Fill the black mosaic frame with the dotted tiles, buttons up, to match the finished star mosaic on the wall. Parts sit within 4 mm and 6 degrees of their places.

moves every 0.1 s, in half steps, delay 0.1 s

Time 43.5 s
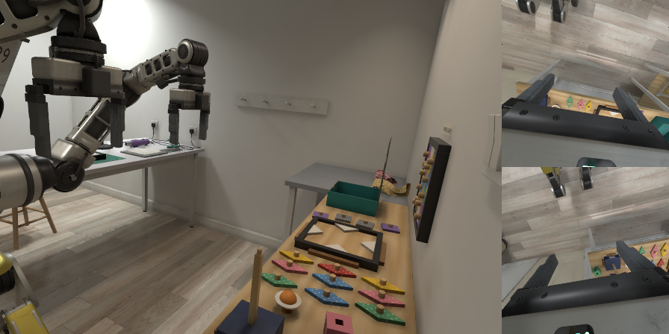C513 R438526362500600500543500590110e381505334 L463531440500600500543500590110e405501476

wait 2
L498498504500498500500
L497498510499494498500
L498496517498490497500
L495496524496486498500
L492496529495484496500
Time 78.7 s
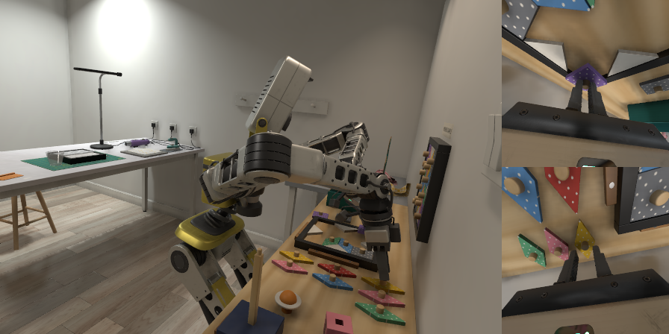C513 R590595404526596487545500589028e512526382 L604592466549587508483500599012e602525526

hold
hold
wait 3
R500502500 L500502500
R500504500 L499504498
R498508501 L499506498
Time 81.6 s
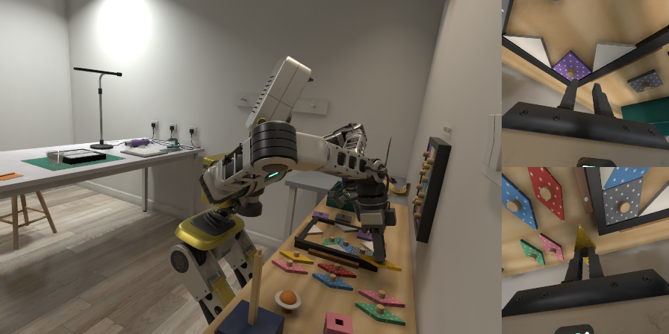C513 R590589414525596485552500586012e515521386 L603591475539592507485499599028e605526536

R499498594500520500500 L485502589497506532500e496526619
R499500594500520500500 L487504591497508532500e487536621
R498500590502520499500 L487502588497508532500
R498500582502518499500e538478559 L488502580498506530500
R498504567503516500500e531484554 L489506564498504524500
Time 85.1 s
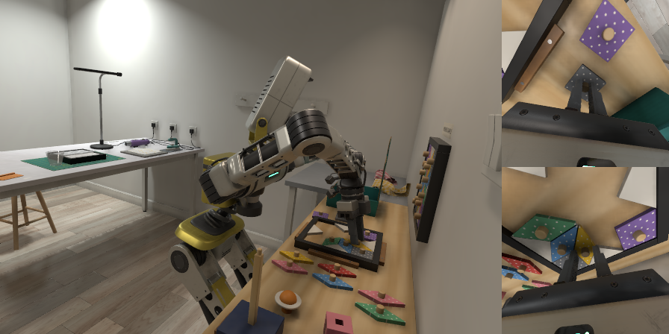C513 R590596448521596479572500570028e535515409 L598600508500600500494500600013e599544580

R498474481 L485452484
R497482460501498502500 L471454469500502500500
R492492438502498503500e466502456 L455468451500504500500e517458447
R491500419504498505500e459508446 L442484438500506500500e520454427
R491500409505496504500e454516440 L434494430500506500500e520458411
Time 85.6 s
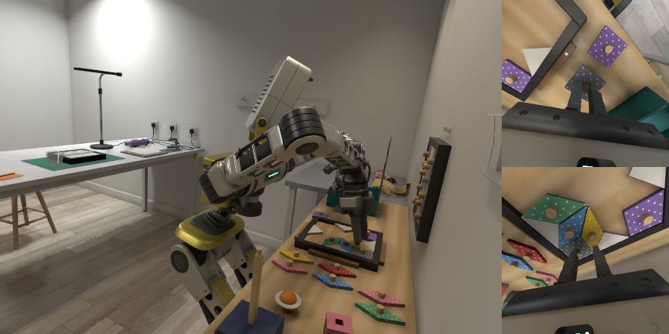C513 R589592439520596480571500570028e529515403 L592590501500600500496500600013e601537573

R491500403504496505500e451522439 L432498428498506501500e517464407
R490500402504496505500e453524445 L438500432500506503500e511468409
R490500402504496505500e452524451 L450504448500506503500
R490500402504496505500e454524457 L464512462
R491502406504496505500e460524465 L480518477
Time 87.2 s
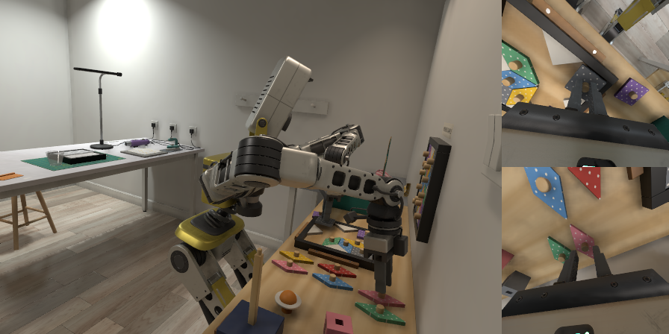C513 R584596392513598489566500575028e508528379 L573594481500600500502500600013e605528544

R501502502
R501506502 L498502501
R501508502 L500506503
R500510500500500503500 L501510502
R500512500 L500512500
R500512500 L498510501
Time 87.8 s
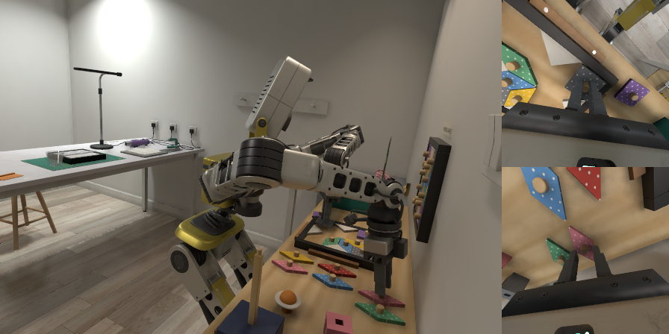C513 R584598392512599488566501575028e509528379 L573595481500600500502500600013e606528545

R500510500 L500510503
R500510500 L501508502
R500508500 L500506500
hold
hold
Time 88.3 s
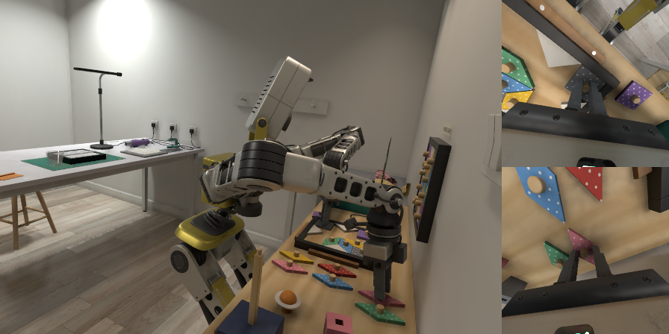C513 R584600392512599488566501575028e510529379 L573598481500600500502500600013e606530544

R500500500500502500472 L500500500500500500515
hold
hold
hold
R500498500 L500498500
R500486500 L500488500
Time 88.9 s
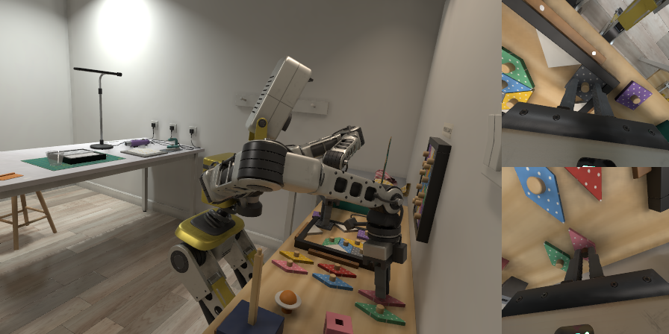C513 R584600392512599488567501574012e510529379 L572598481500600500502500600028e606530544

R500472503e494484505 L501478502
R500458513500498500500e496478508 L502474516501502502500
R504452528500494500500e501476512 L504476535502506506500
R509460551500492500500e512476519 L506484561501512512500
R512474571500490500500 L511494580501516514500
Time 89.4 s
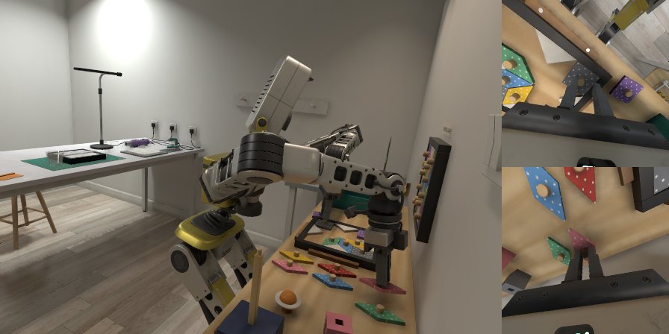C513 R584592395513599489565500576012e509525381 L573592485498600501504500600028e605528549

R513488586500488500500 L511500590502518516500
R515496592500486500500 L509502587502516516500
R515502595500484500500e542484536 L507508568503512513500
R514502597500486500500e543482540 L505516546503508508500
R513500596502486499500e544486541 L503518523502504503500
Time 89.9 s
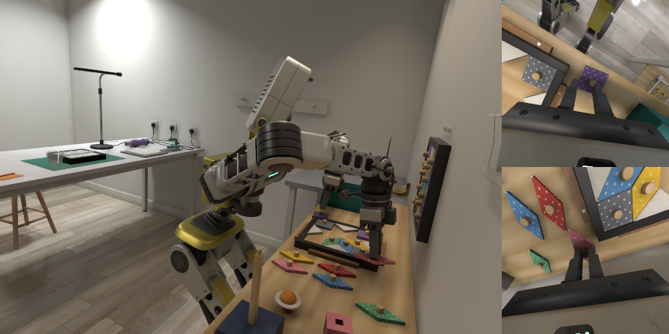C513 R588589417514599490556501583012e519521388 L575592506484599502518501598028e601540575

R515500595501486502500e546490543 L502516509501502502500
R516500596500486500500e548492549 L500510500
R515500595500486500500e545494551 L502504499
R513500589502486499500e539496551
R511502577502488499500e535498546
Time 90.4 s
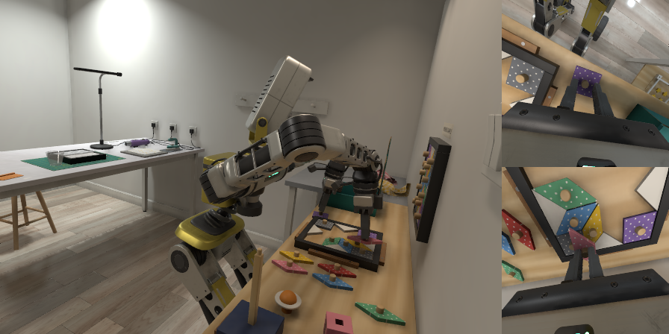C513 R592589443515599491545501589012e531518401 L576596509483598504520500598028e600542578

R509508558500490500500e528502536
R506514538
R503518518
R501516504
R500514500
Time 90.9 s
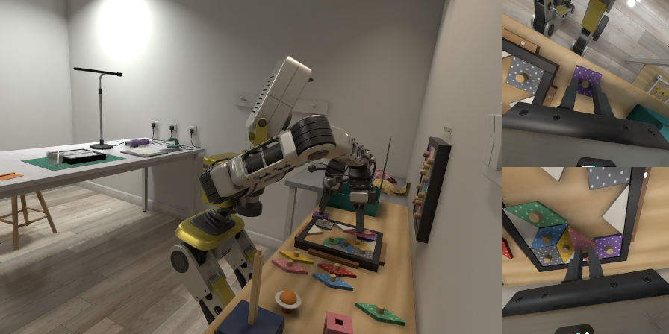C513 R594591457515599493538501592012e538518410 L576596509483598504520500598028e600542578

R500510500
R500504500500498500500
hold
R500500500
hold
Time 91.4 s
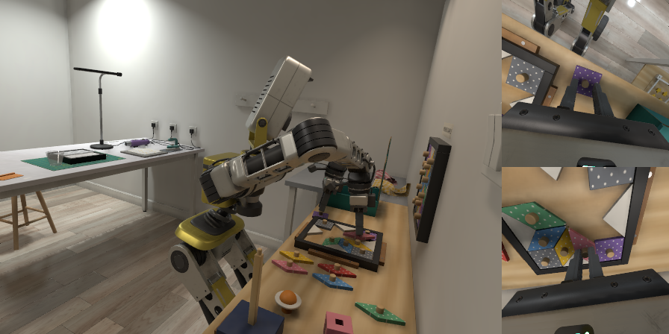C513 R594593457516599493538501593012e539519410 L576596509483598504520500598028e600542578

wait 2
R499500498500502500500 L500502500
R499502498 L500506500
R500506500 L497510500
R500510500 L497510500
R500510500 L500512500
R503510500 L500512500
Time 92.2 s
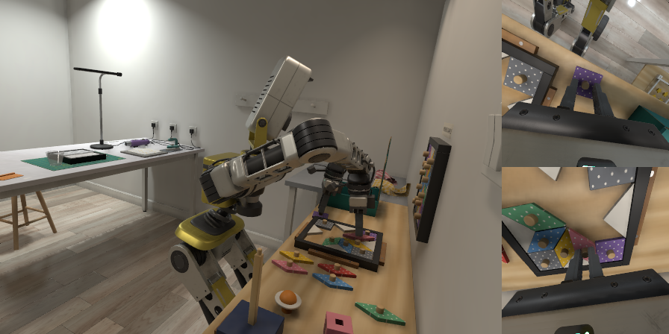C513 R594595457515599493539501592012e539520410 L576597509483598504520500598028e600543578

R504510499 L500512500
R502510499 L500510500
R500506500 L500508500
hold
hold
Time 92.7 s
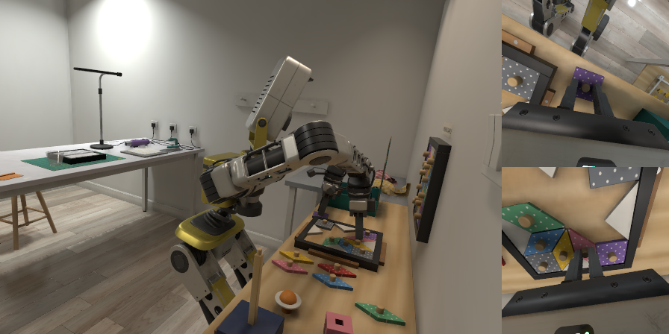C513 R594597457516599493538501592012e540521410 L576600509483598504520500598028e600544578

hold
R500500500500500500516 L500500500499500498472
hold
hold
hold
R500496500 L500492500
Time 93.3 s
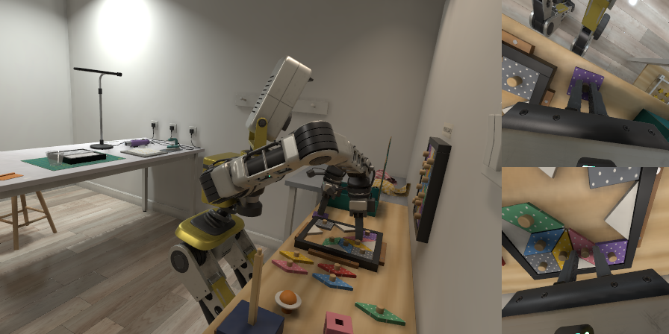C513 R594597457516599493538501592028e540521410 L576600509483599503520500598013e600544578

R500484500 L500478500
R498476491 L497464492
R494474479 L494452479e505468474
R491480459 L487454457501502502500e514456449
R488490439 L478468436501506502500
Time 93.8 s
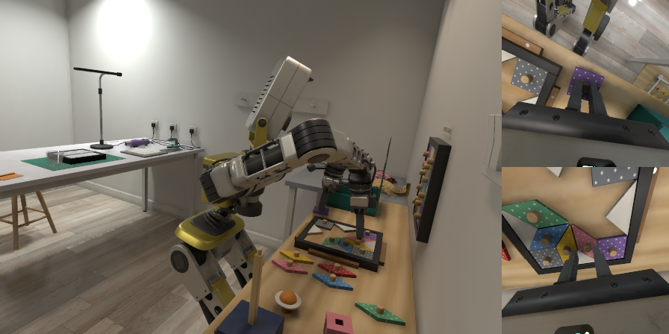C513 R594593455515599493538501592028e538519408 L575593507483599503520500598013e600540576

R483500419500498500500e456500446 L473484415500506500500
R479502407e449504441 L468494403500506500500
R480500402500498500500e446510440 L468498399500506500500
R479500400500498500500e442514441 L466500397498508501500
R479500400500496500500e441516447 L466500397498508501500
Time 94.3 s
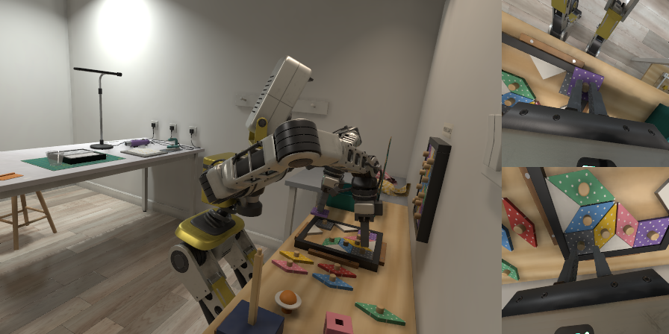C513 R589592433516599493537500593028e526520394 L568588485483598505526499597013e606530548

R480500402e441518452 L466500397498506501500
R480500402500498500500e443518458 L469502400498506501500
R479500400 L473500410497506500500
R479498400500498500500 L478504426499504498500
R478500403500498500500 L485512448500504500500
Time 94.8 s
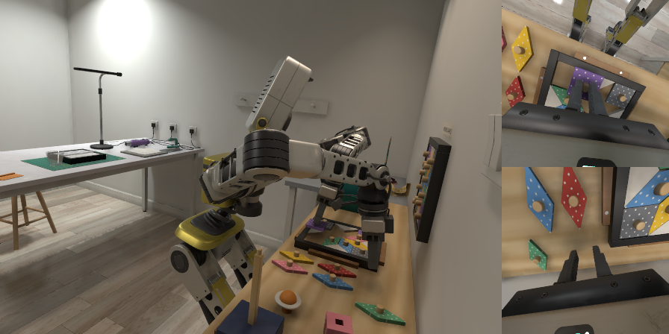C513 R584592407516598494535500594028e510525381 L559589458483598506532500595013e602528518

R479500407 L492518470
R481500413497498500500e462516484 L497520490
R486504430e474512490 L499518498
R491512452500498500500e484512492 L500510500
R494518472 L502504499
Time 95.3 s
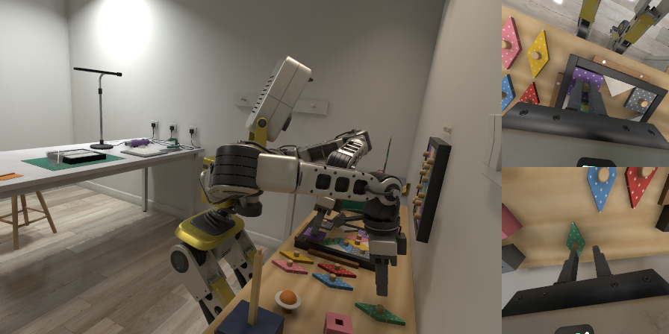C513 R579592383517598494533500594028e499531375 L557593450483598506534500594013e600531510

R499518488 L500502500
R500514497 L501502502
hold
hold
hold
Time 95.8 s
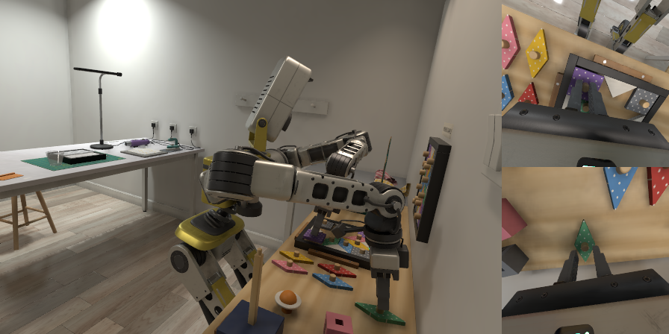C513 R578596379517598495532500595028e498533374 L557594450483598506534500594013e600531510

R500502500
R500506503 L500502503
R500510503 L500506503
R498510501 L498510501
R500510500 L500512500
R500512500 L499512498
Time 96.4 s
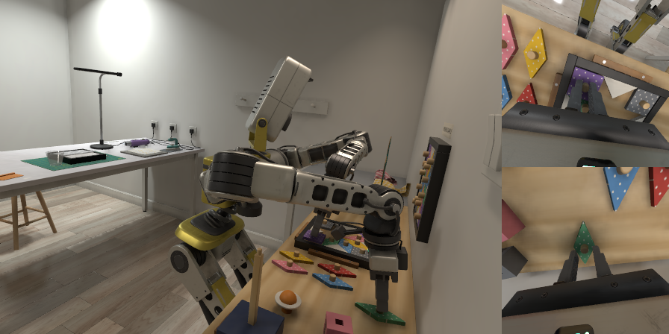C513 R578597379517598494533500595028e498534373 L557595451483598506533500594013e600531510

R500512500 L499510498
R500510500 L498510501
R500506500
L500502500
L500502500500500500500
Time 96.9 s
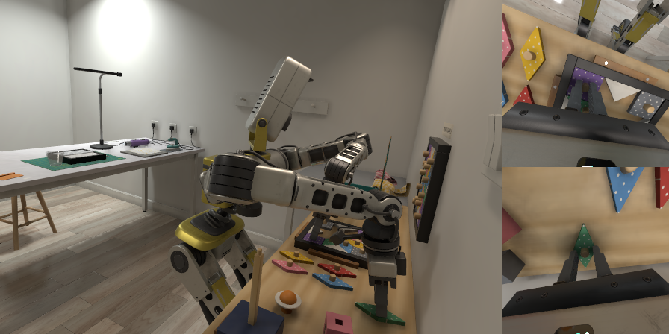C513 R578600379517598495533500595028e498535373 L557597451483598506534500594013e601533510

hold
hold
R500500500500500500472 L500502500500500500515
hold
hold
hold
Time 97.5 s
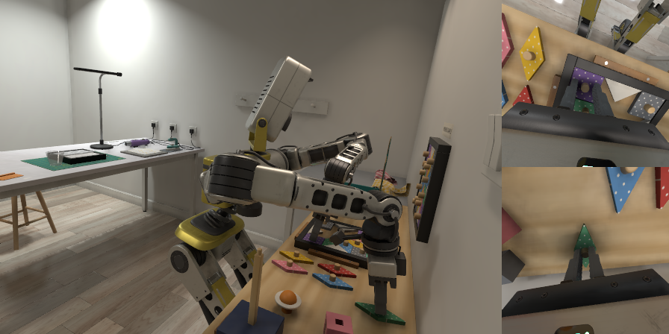C513 R578600380517598495533500595013e498535373 L557598451483598506533500594028e601533510

R500494500 L500494500
R500480500 L500486500
R500464507500498500500 L505474506e497482510
R503452518500492500500 L511462517499500498500
R505454536498486501500 L520452535
R510468555498478501500 L530446552499500496500
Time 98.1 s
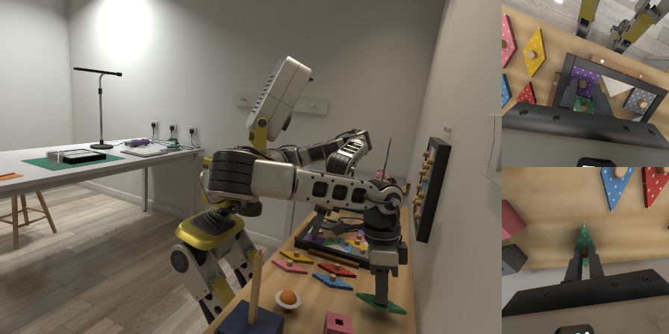C513 R578593381517598495530500595013e498533374 L558592452484599506534500594028e601529513

R512484571500472500500e520482513 L540446568499500496500
R512494581500466500500e525484513 L544448577498500494500
R514498587500464500500e530488512 L546456583500500493500
R514500587502464499500e534490514 L547466585500500493500
R513502586503464500500e536490518 L549480583499500496500
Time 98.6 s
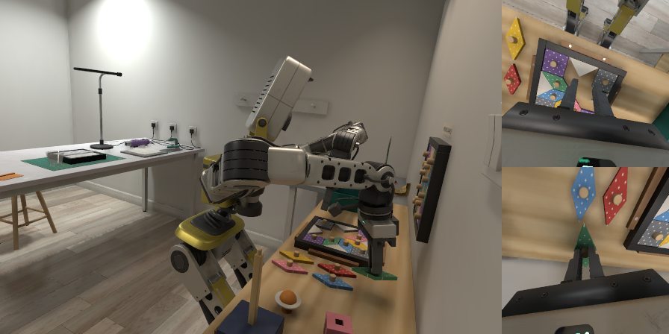C513 R581589400517598498504501600013e504528377 L568579471489599504533500594028e604524535

R513500589501464502500 L549492583499500496500
R514500587500464500500 L549498583500500493500
R513500586500464500500 L549500583500500493500e487524598
R513500586502466499500 L549500583498500494500
R514500587502466499500 L547502585498500494500
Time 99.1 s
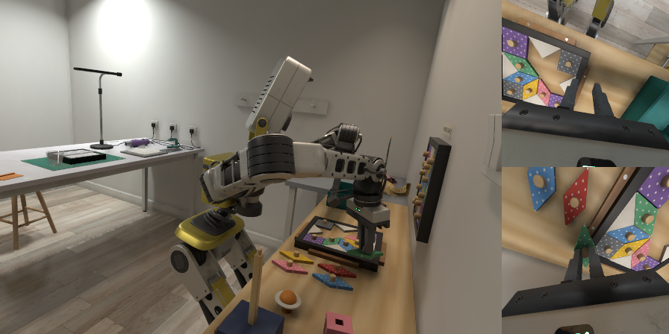C513 R585589424516599505470500595013e515526383 L581576493494600502533500594028e603530562

R514500587500464500500e551494537 L547502580500500493500
R513500586500464500500e549492541 L542500574501500494500
R511500587500464500500e549496541 L534500560499500496500
R511500587502464499500e550502542 L524500542
R512500581502466499500e546504543 L515500523500500497500
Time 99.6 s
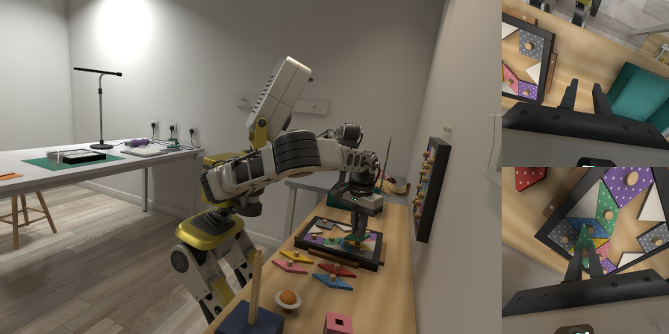C513 R588589448514599510441500580013e528525393 L593576514499600500533501594028e595540583

R512500574500470500500e541504544
R509504561500476500500e535506536
R506512544500482500500e525508526
R504516525502490499500
R502518509
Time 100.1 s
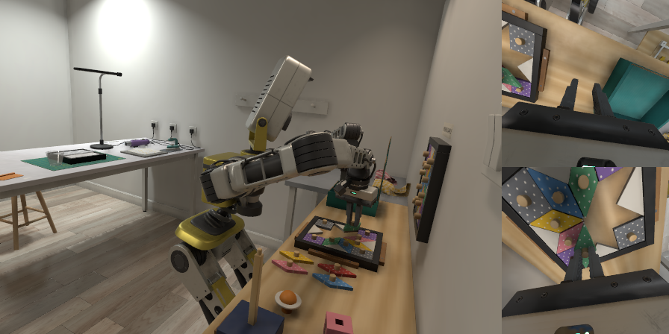C513 R590590466511599513422500563013e539526403 L595576517500600500533500594028e594542586

R500516500
R500510500500500500500
R500506500
hold
hold
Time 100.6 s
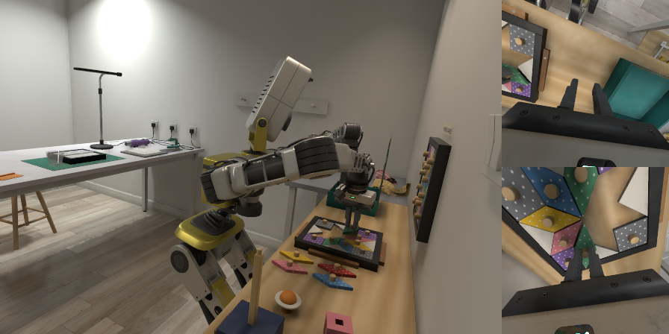C513 R591593467511598514421500561013e540528404 L595576517500600500533500594028e594542586

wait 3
R500502500
R502504499
R500506497
R499508498
R500510500
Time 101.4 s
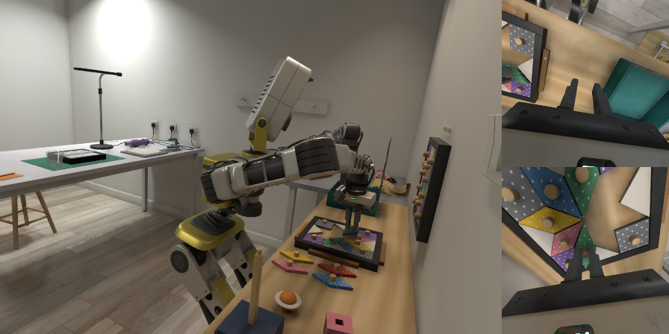C513 R591594467511598514421500561013e540528403 L595576517500600500533500594028e594542586

R501512502
R502510503
R501508502
R500506500
hold
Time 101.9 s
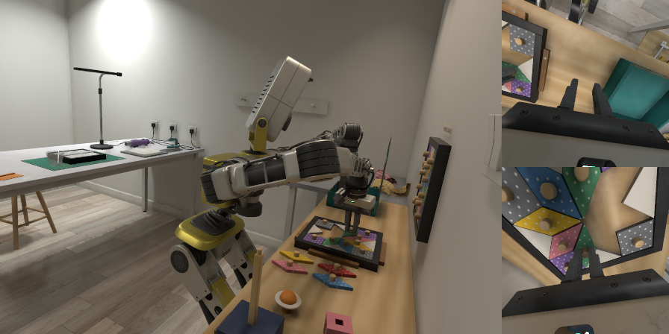C513 R591597467511598514421500562013e541530403 L594576517500600500533500594028e594542586

hold
R500502500500500500515
hold
hold
hold
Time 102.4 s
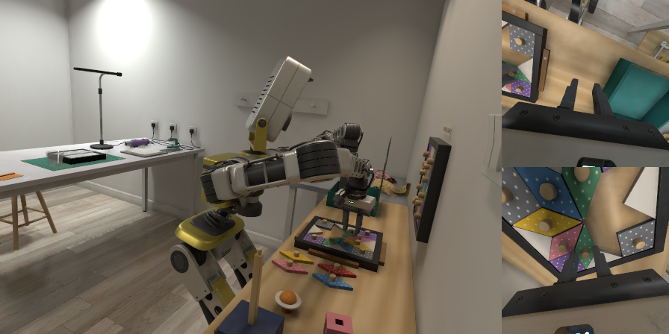C513 R591597467511598514421500562028e541530403 L594576517500600500533500594028e594542586

R500492500
R500484500
R497476492
R491474482
R481480462500504500500e471486472
R471492442500506500500e457490454
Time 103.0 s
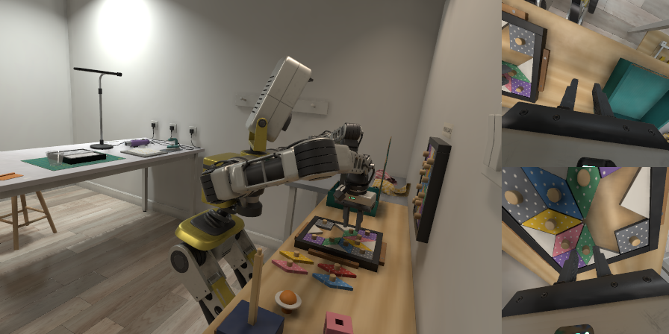C513 R590593465511598514421500562028e539528402 L595576517500600500533500594028e594542586

R463498425500506500500e446498443
R457502414500508503500e434504437
R455500409500508503500e427508438
R454500407500508500500e421512440
R454500407500508500500e417516445
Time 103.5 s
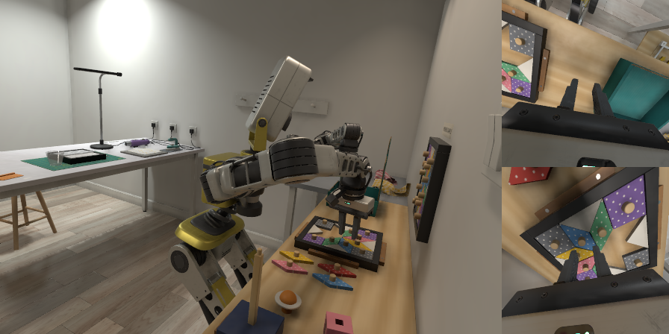C513 R580592445512598513425500567028e523528387 L595576517500600500533500594028e594542586

R455500409498508501500e416518453
R455500409498508501500e416522459
R455500409500508500500e412524464
R455500411500508500500
R459502420498508501500
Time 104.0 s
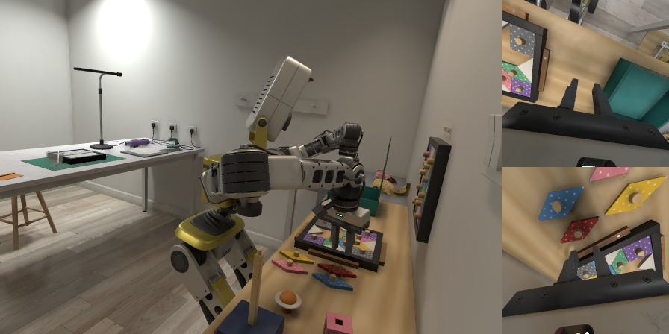C513 R568592420513598513431500572028e500533374 L595576517500600500533500594028e594541586

R468504436498506501500
R479512453498504501500
R486518473
R494518489
R499514498
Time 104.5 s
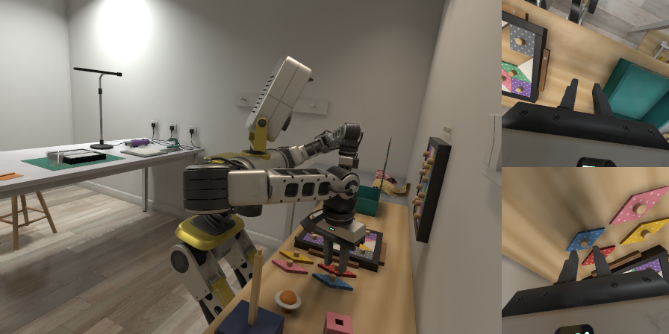C513 R560594405513598512434500575028e486540370 L594576517500600500533500594028e594542586

hold
hold
hold
R500508500500502500500
R500518500
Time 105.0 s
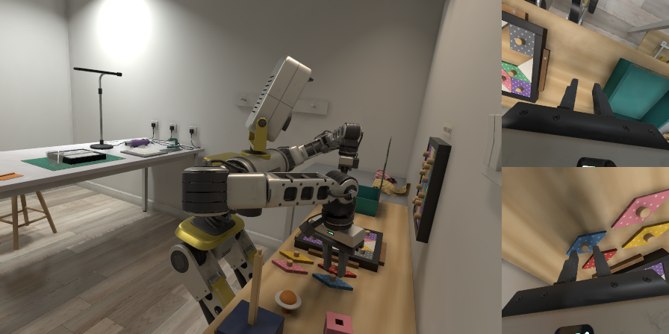C513 R560596404513599511434500575028e486541370 L594576517500600500533500594028e594542586

R500522500
R500518500
R500510500
R500504500
hold
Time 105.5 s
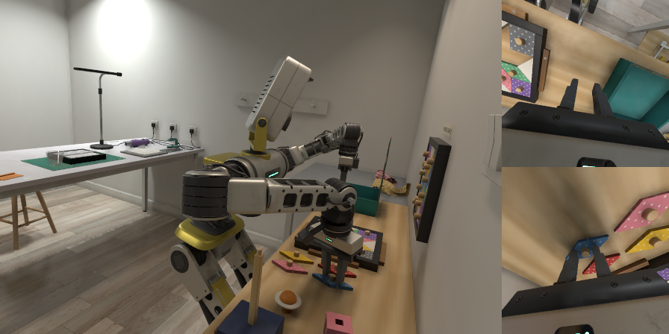C513 R560600404513598511435500576028e486542370 L594576517500600500533500594028e594542586

hold
R500500500500500500472
hold
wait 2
R500498500
R500486500e497488502
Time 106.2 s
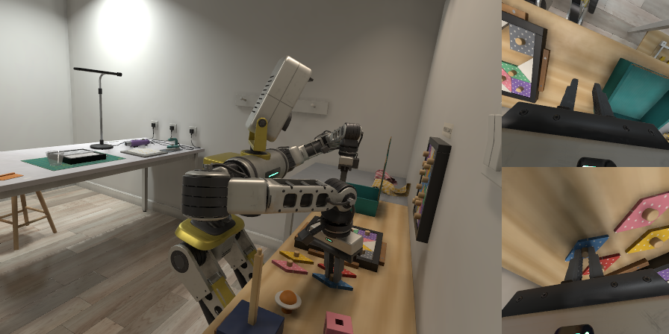C513 R560600404513599511435500576012e486542370 L594576517500600500533500594028e594542586

R500472500
R503458510500506500500
R507450522500512500500
R513460540500520500500
R519476554500526500500
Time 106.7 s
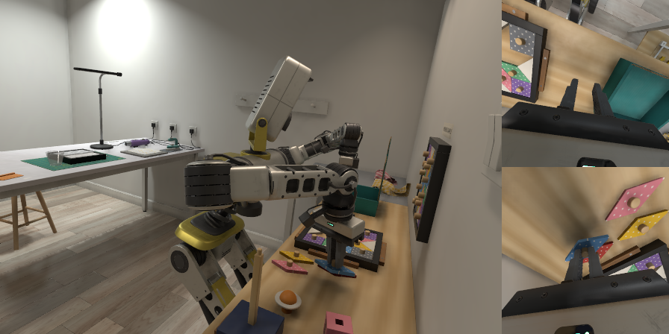C513 R561591407514598510440500580012e487538371 L594576517500600500533500594028e594542586

R523490566500530500500e549464518
R525496572502534499500e555462523
R526500576502536499500e560460529
R527500575502538499500
R526500573500538500500
